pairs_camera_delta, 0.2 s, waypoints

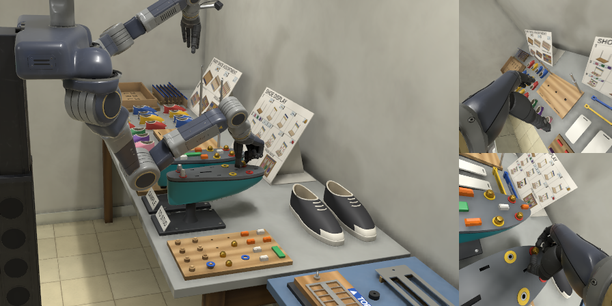R 45 41 1691, -3 93 36, 48 -31 82, 10, tips 17 29 106, 18 65 108, 7 44 72, -10 40 62, -21 39 58. L -133 -399 2076, -6 94 33, -1 33 -94, 96, tips 15 12 123, 21 -106 124, 4 -106 125, -13 -107 122, -28 -104 102. Base. Camera 753, 6 -94 -33

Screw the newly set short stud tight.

R: position x=-1 y=-1 z=+2 rotation rx=+2.0 ry=-27.9 rz=-9.5 grip=-1 thumb thumb_x=+0 thumb_y=+0 thumb_z=+0 index index_x=+0 index_y=+0 index_z=+0 middle middle_x=+0 middle_y=+0 middle_z=+2 ring ring_x=+0 ring_y=+0 ring_z=+1 little little_x=+0 little_y=+0 little_z=+1 | L: position x=+0 y=+0 z=+0 rotation rx=+0.0 ry=+0.1 rz=+0.0 | base forward=+0 left=+0 turn_left=+0.0
